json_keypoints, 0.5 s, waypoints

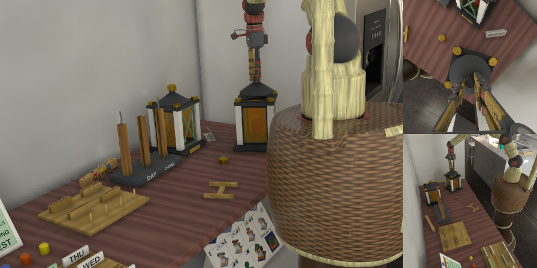R 555 -470 285, 0 0 -100, 69 -72 0, 23. Base. Camera -476 1175 697, 60 -74 -31, -79 -61 -7
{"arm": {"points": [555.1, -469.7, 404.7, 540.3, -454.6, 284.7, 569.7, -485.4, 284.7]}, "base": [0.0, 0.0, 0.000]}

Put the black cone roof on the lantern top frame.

{"arm": {"points": [556.3, -468.4, 390.7, 546.3, -458.0, 270.6, 566.8, -479.6, 270.7]}, "base": [0.0, -0.2, 0.000]}
